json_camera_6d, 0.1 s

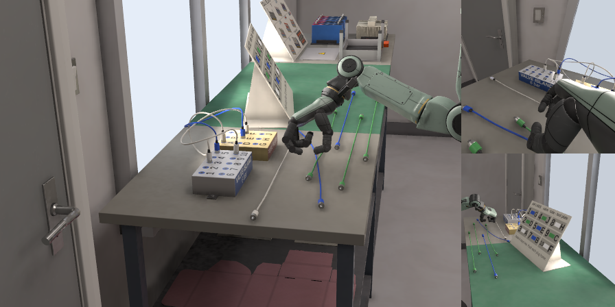R 203 5 1748, 1 99 -15, -100 2 5, 14, tips 22 33 129, 23 79 131, 8 53 90, -13 48 80. Base. Camera 673, -4 -94 -35
{"arm": {"position": [0.203, 0.005, 1.748], "rotation": [-0.056, -0.146, -0.988, -0.998, 0.017, 0.054], "gripper": 0.014, "thumb": [0.022, 0.033, 0.129], "index": [0.023, 0.079, 0.131], "middle": [0.008, 0.053, 0.090], "ring": [-0.013, 0.048, 0.080]}, "base": [0.000, 0.000, 0.000]}

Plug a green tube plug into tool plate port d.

{"arm": {"position": [0.203, 0.008, 1.746], "rotation": [-0.060, -0.148, -0.987, -0.998, 0.016, 0.058], "gripper": 0.015, "thumb": [0.022, 0.033, 0.129], "index": [0.023, 0.080, 0.130], "middle": [0.008, 0.053, 0.090], "ring": [-0.013, 0.048, 0.079]}, "base": [0.000, 0.000, 0.000]}
